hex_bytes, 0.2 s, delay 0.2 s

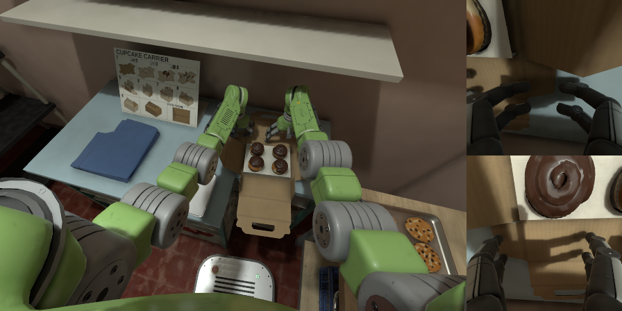R 229 715 554, 1 100 5, -99 0 14, 126, tips 18 -74 146, 18 74 146, -18 74 147, -18 -74 147. L 28 716 591, 8 98 18, -99 5 14, 39, tips 18 28 131, 18 -28 130, -18 -28 130, -18 28 131. Base. Head 8 57. Camera 742, 0 84 54, 100 0 0

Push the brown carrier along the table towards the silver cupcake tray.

800800852800800800000800800800800800800800800800800800800800800800800800800AFA800800800800800800800800800800800800800800800800800
